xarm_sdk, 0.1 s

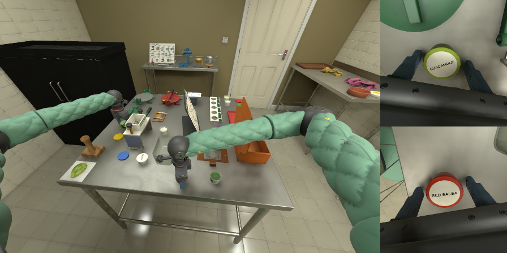R 487 97 18, 0 0 -100, 96 27 0, 80. L 833 558 20, 0 1 -100, -32 -95 -1, 80. Base. Camera 149 16 606, 77 9 -63, 12 -99 0
right.set_servo_cartesian([486.6, 97.3, 17.8, 179.9, 0.0, 105.7])
right.set_gripper_position(618)
left.set_servo_cartesian([832.7, 558.0, 19.8, -179.7, -0.1, -18.9])
left.set_gripper_position(618)
base.move(0.0, 0.0, 0.0)

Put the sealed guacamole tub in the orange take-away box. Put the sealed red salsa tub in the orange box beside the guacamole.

right.set_servo_cartesian([485.9, 96.9, 18.5, 180.0, 0.0, 105.7])
right.set_gripper_position(425)
left.set_servo_cartesian([833.0, 557.9, 19.5, -179.7, -0.1, -18.9])
left.set_gripper_position(425)
base.move(0.1, 0.1, 0.0)
